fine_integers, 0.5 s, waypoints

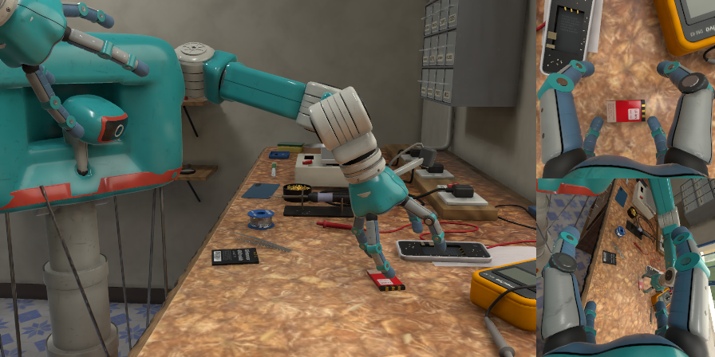R 400 -81 304, -35 79 -50, 90 44 7, 126, tips 0 -73 123, 72 0 123, 0 72 123, -72 0 123. L 593 285 52, 26 38 -89, 94 12 33, 97, tips 0 55 123, 55 0 123, 0 -55 123, -54 0 123. Camera 990 -296 308, -75 62 -22, 64 77 -1
39988,-8115,30396,-11186,-18774,-7335,12610,0,-7254,12323,7236,0,12329,0,7236,12329,-7236,0,12329,59334,28497,5160,-19233,-23175,-7351,9657,0,5515,12319,5472,0,12300,0,-5482,12303,-5365,0,12308

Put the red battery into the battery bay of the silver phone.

39983,-8115,30384,-11185,-18782,-7341,12610,0,-7253,12323,7235,0,12329,0,7235,12329,-7235,0,12329,60074,28103,5374,-23358,-20289,-7549,7057,0,4233,12337,3953,0,12316,0,-3953,12311,-3923,0,12312
